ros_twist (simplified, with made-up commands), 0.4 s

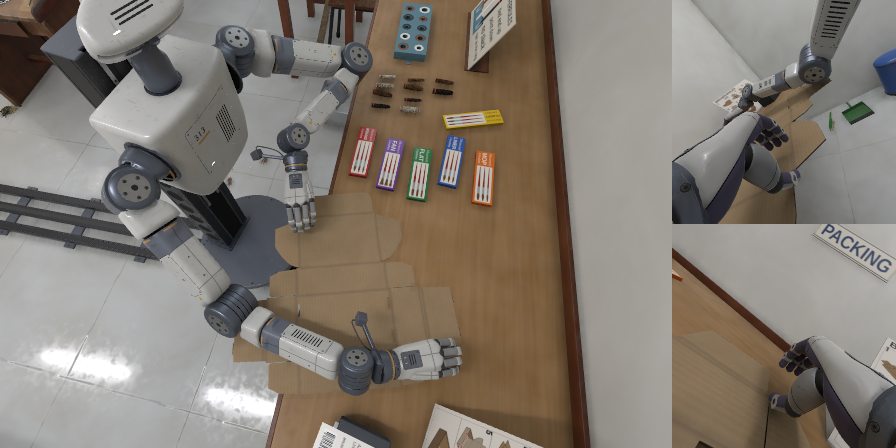R 797 -248 832, 53 32 -78, 67 40 62, 42, tips 15 18 124, 21 75 125, 4 75 125, -12 76 122, -27 78 109. L 346 -65 825, 20 -38 -90, -42 80 -43, 47, tips 16 -16 125, 21 -78 125, 4 -78 125, -12 -78 122, -28 -80 109. Base. Camera 624 -395 1676, -18 38 -90, 93 37 -3

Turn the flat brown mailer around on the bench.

right_twist: {linear: {x: -0.097, y: -0.143, z: -0.002}, angular: {x: -0.06, y: 0.11, z: 0.03}}
right_gripper: {position: 0.045}
right_thumb: {thumb_x: 0.000, thumb_y: 0.000, thumb_z: 0.000}
right_index: {index_x: 0.000, index_y: 0.000, index_z: 0.000}
right_middle: {middle_x: 0.000, middle_y: 0.000, middle_z: 0.000}
right_ring: {ring_x: 0.000, ring_y: 0.000, ring_z: 0.000}
right_little: {little_x: 0.000, little_y: 0.000, little_z: 0.000}
left_twist: {linear: {x: 0.080, y: 0.109, z: 0.007}, angular: {x: -0.10, y: -0.06, z: 0.07}}
left_gripper: {position: 0.047}
left_thumb: {thumb_x: 0.000, thumb_y: 0.000, thumb_z: 0.000}
left_index: {index_x: 0.000, index_y: 0.000, index_z: 0.000}
left_middle: {middle_x: 0.000, middle_y: 0.000, middle_z: 0.000}
left_ring: {ring_x: 0.000, ring_y: 0.000, ring_z: 0.000}
left_little: {little_x: 0.000, little_y: 0.000, little_z: 0.000}
cmd_vel: {linear: {x: 0.000, y: 0.000}, angular: {z: 0.000}}
